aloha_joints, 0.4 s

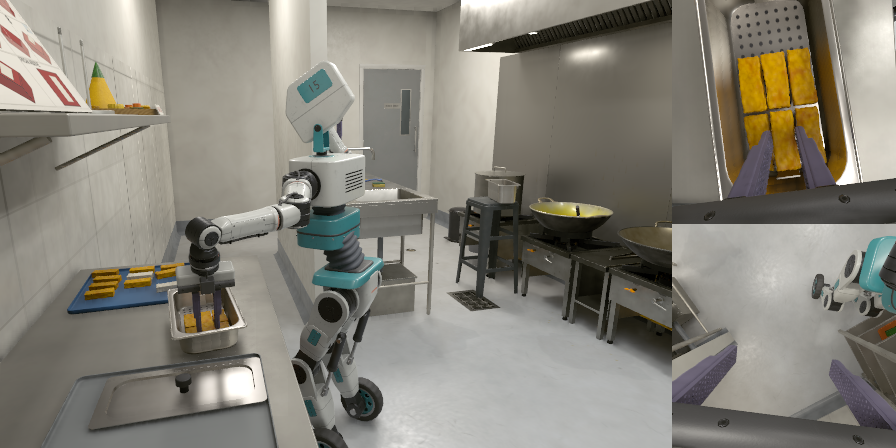R joints 153 -17 89 90 28 105 97, 233 -451 423, 0 0 -100, 0 100 0, 128. L joints 96 123 -91 49 -82 97 -117, 11 761 52, 18 -17 -97, -69 -72 0, 32. Torso joints 353. Base. Camera -719 1567 555, 41 -88 -23, -91 -42 -1
[1.677, 2.148, -1.596, 0.861, -1.426, 1.696, -2.034, 0.25, 2.665, -0.295, 1.557, 1.574, 0.491, 1.836, 1.696, 1.00, 0.353, 0.000, 0.000, 0.000]

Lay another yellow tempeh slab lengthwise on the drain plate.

[1.684, 2.145, -1.609, 0.854, -1.425, 1.689, -2.040, 0.28, 2.665, -0.296, 1.557, 1.574, 0.491, 1.835, 1.695, 1.00, 0.353, 0.000, 0.000, 0.000]
